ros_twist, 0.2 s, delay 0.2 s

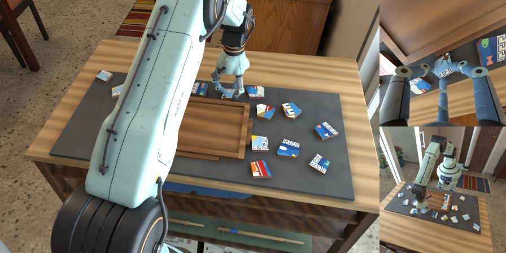R 594 -48 35, 0 0 -100, 78 63 0, 36, tips 0 -27 146, 22 13 146, -21 14 146. Base. Camera -160 -170 718, 63 22 -75, 28 -96 -5

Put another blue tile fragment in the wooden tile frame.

twist: {linear: {x: 0.000, y: 0.000, z: 0.012}, angular: {x: 0.00, y: 0.00, z: 0.00}}
gripper: {position: 0.020}
thumb: {thumb_x: 0.000, thumb_y: 0.000, thumb_z: 0.000}
index: {index_x: 0.000, index_y: 0.000, index_z: 0.000}
middle: {middle_x: 0.000, middle_y: 0.000, middle_z: 0.000}
cmd_vel: {linear: {x: 0.000, y: 0.000}, angular: {z: 0.00}}
